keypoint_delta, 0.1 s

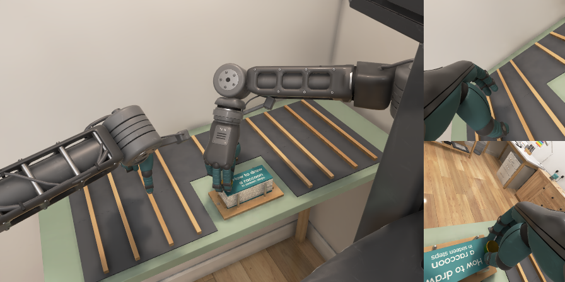R 1 576 556, 0 100 0, -35 0 -94, 19, tips 15 28 124, 24 62 125, 7 63 125, -10 43 56. L -176 522 529, -1 100 2, 42 2 -91, 61, tips 15 -9 124, 24 -85 125, 6 -85 125, -10 -40 66. Base. Camera 1469, -4 63 77, 100 6 0

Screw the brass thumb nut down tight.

R501501500500500481495500519t501510498i499496499m500493498r500499501 L500500500501499497498499505t500500500i500500499m500500500r500500500 B500500500
